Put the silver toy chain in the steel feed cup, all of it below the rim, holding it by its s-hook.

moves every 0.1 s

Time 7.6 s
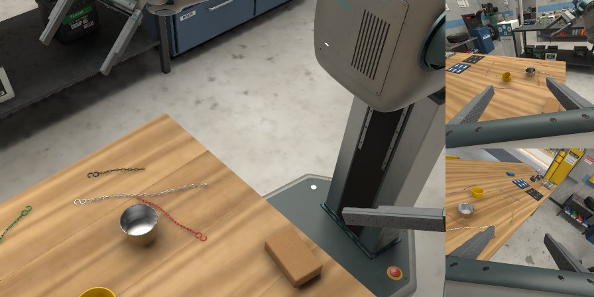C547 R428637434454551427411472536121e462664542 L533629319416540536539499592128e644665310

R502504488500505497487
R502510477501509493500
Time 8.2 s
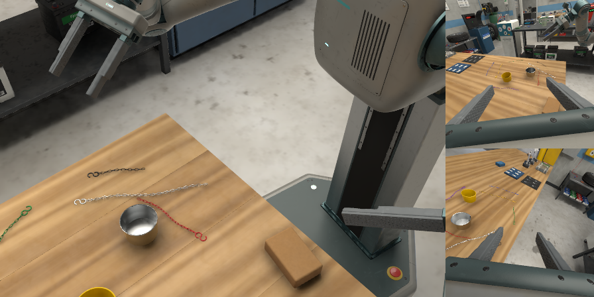C547 R429645419449560438417484554080e455666520 L533629319416541536539499592128e644665310

R505521461502519486486e480479451
R505522464502519486500e482475456
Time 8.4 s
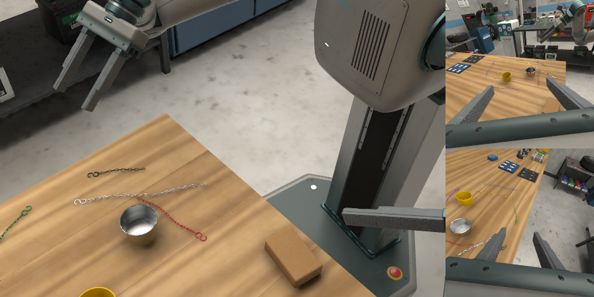C547 R430648412447565445422490562066e452663512 L533629319416540536539499592128e644665310

R504523467502519486486e484474459
R504524469502520486500e486475461
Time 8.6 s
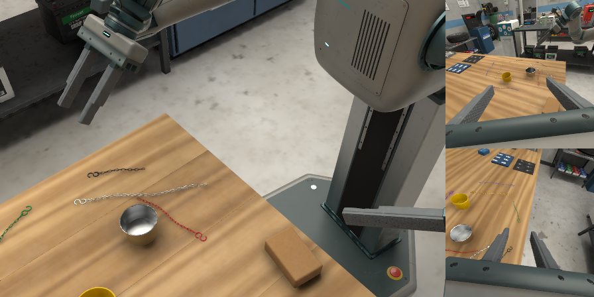C547 R430652407447569451429495570052e449659505 L533629319416540536539499592128e644665310

R504525472501520486488e488475464
R504525474501520486500e491478465
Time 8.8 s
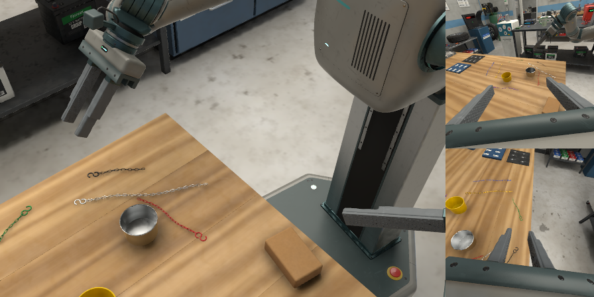C547 R431656402447574458437500578040e447655499 L533629319416540536539499592128e644665310

R504526476501519486500e494481466
R504526479502519486500e496484467
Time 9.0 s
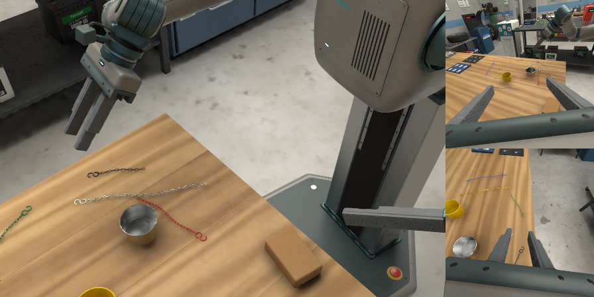C547 R431660398449578464446504584040e446651494 L533629319416540536539499592128e644665310

R505527481502519486500e498487469
R505527483502519486500e499488471
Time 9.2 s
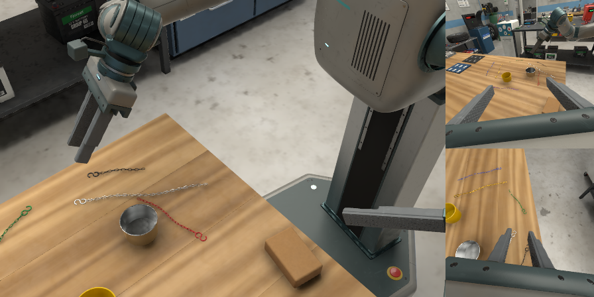C547 R432665395452582470456506589040e445649489 L533629319416540536539499592128e644665310

R504528485501519486500e500490474
R504526488501518487500e500490478
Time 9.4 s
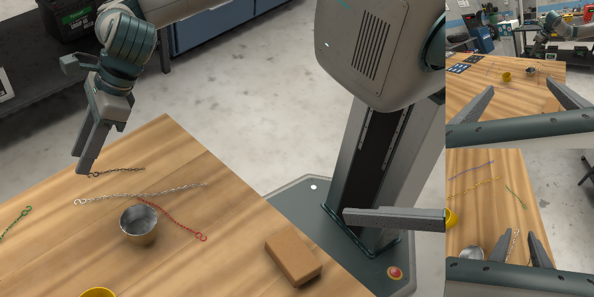C547 R433670392455586476466508594040e445647484 L533629319416540536539499592128e644665310

R504524491501516489500e499489484
R503519494501513491500e498487489
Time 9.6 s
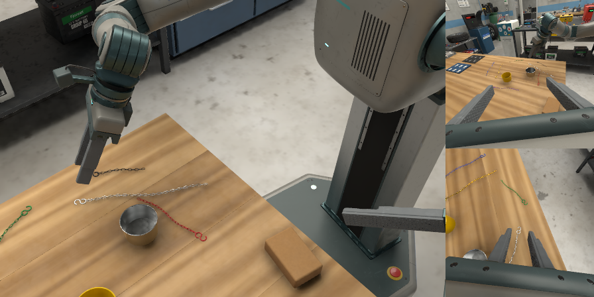C547 R433674390459589481475510596040e445646481 L533629319416540536539499592128e644665310

R502515497501510493500e498489493
R502509498500506495500e499493495
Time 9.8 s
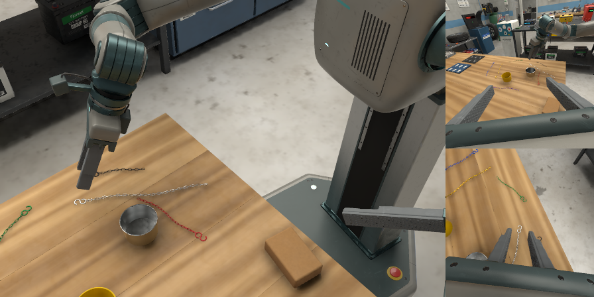C547 R433676390461591483481510598040e445644480 L533629319416540536539499592128e644665310

hold
hold
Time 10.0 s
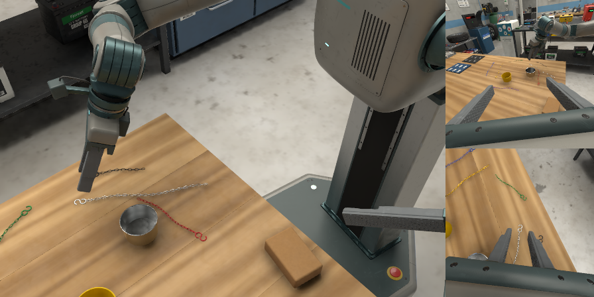C547 R434677389463591484482510598040e444643479 L533629319416540536539499592128e644665310

R500500501
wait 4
R501498502
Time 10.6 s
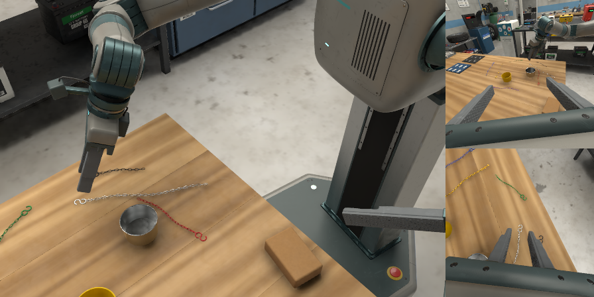C547 R433677389463591484482510598040e444643479 L533629319416540536539499592128e644665310

R501498503
hold
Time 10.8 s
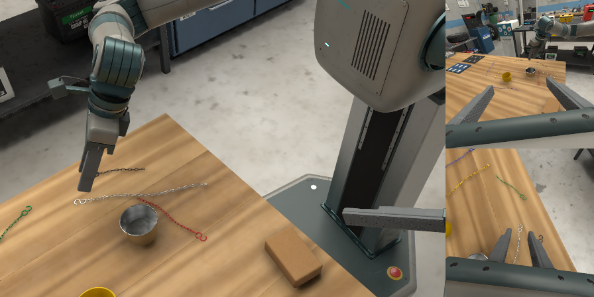C547 R434677389463591484482510598040e444643480 L533629319416540536539499592128e644665310

hold
hold
R497503500502501496497e498492497
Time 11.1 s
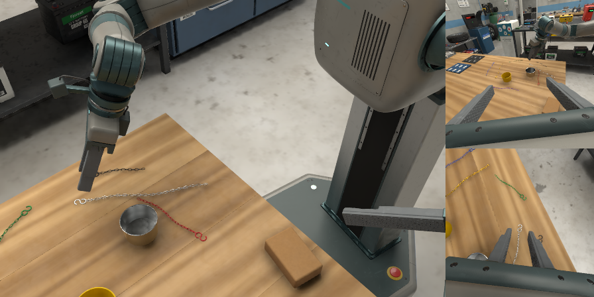C547 R434677390463591484482510598040e444643480 L533629319416540536539499592128e644665310

R493507498504501491500e496483496
R489513497506501486497e496478491
